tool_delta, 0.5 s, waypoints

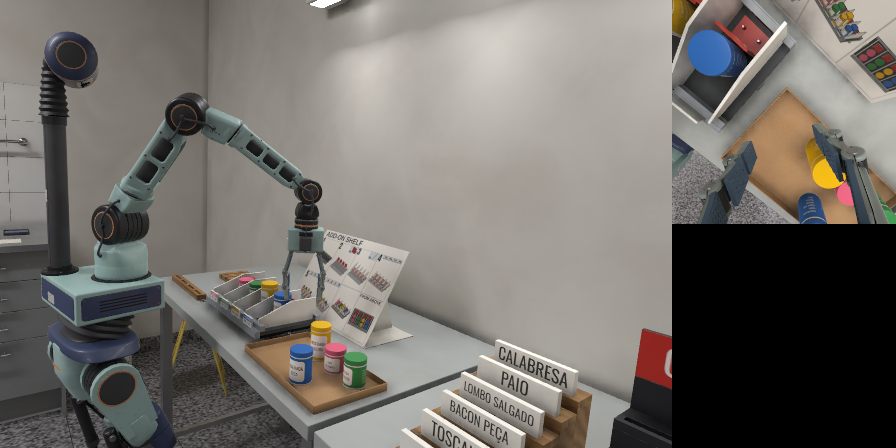R -72 370 1203, -1 100 0, 100 1 6, 74. Base. Camera 1382, 1 14 99, 100 -5 0

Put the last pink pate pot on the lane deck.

R330584524499500508500 B500500500
